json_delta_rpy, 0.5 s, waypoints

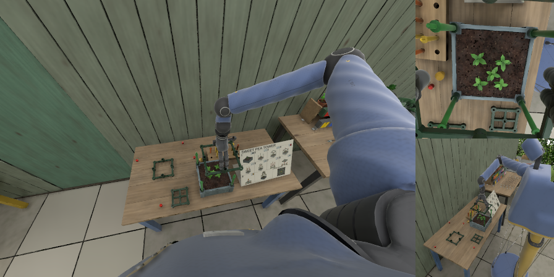R 591 -213 307, 1 -2 -100, -100 4 -1, 144, tips 0 -81 178, 15 84 179, -15 86 178. Base. Camera 133 -25 1039, 63 -15 -76, -23 -97 0

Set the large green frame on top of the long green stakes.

{"arm": {"position": {"x": -19.4, "y": 39.7, "z": -15.5}, "rotation": {"roll": 0.3, "pitch": 0.2, "yaw": 0.1}, "grip": 1.00, "thumb": {"thumb_x": 0.0, "thumb_y": -18.8, "thumb_z": -7.6}, "index": {"index_x": 0.0, "index_y": 23.5, "index_z": -10.5}, "middle": {"middle_x": 0.0, "middle_y": 8.3, "middle_z": -3.2}}, "base": {"forward": 0.3, "left": -0.4, "turn_left": 0.0}}
